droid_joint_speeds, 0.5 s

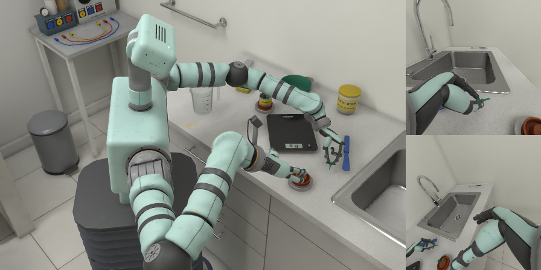R joints 12 101 28 143 -122 81 -62, 395 -243 296, 49 68 -54, 65 -70 -30, 81, tips 13 -10 103, 18 89 104, 3 90 105. L joints 82 32 -80 52 148 -42 6, 629 -11 52, -30 -63 -72, -90 45 -2, 0, tips 14 -31 105, 14 -49 105, 5 -36 58. Torso joints 265. Base. Camera 127 -990 1031, 6 77 -64, 99 -11 -4

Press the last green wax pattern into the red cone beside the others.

[0.00, 0.00, 0.00, 0.00, 0.00, 0.00, 0.00, 0.00, 0.000, 0.000, 0.000, 0.000, 0.000, 0.000, 0.000, 0.000, 0.000, -0.10, 0.09, 0.27, 0.29, -0.39, -0.03, -0.25, 0.99, 0.000, 0.000, 0.000, 0.000, 0.000, 0.000, 0.000, 0.000, 0.000, -0.001, 0.000, 0.000, 0.000]
